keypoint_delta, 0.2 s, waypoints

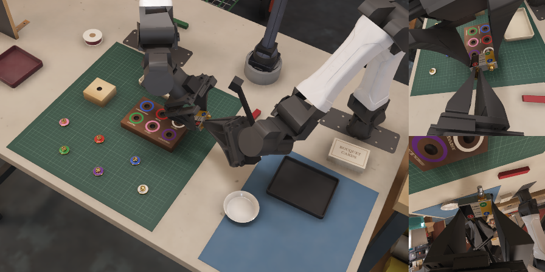R 23 869 692, 65 72 -23, 46 -14 88, 49. L 49 851 665, -73 57 38, 63 34 70, 7. Camera 963, 4 80 59, 100 -5 0

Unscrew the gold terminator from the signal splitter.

R500500500502499504498500495 L498499498500498500507505505
